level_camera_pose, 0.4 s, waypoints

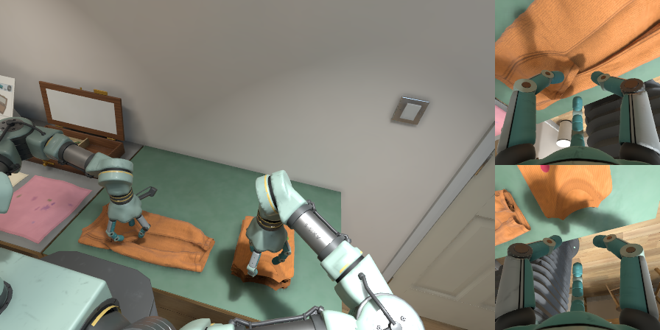R 95 633 403, 0 100 0, 50 0 -87, 55, tips 0 -36 147, 31 18 147, -31 18 147. L -290 750 551, 0 100 0, 97 0 -26, 49, tips 0 32 147, 28 -16 147, -28 -16 147. Base. Camera 819, 6 63 77, 100 -10 0
R524658351500600500550500413055t500500500i500500500m500500500 L427687388500600500597500474049t500500500i500500500m500500500 B500500500

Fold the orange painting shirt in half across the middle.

Rm501500500 L436679386500600500597500474052t500502500i502498500m498498500
